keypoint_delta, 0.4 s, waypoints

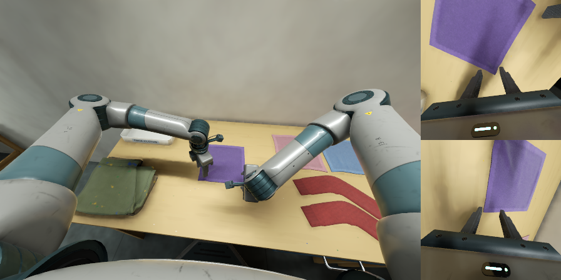R 156 616 294, 5 88 47, 9 -47 88, 52. L -40 605 346, 1 100 -1, 49 -1 -87, 51. Base. Head 5 48. Camera 1473, 0 75 67, 100 0 0

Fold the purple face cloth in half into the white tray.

R499441655489499396491556413 L513465575464500494537499513 B500500500
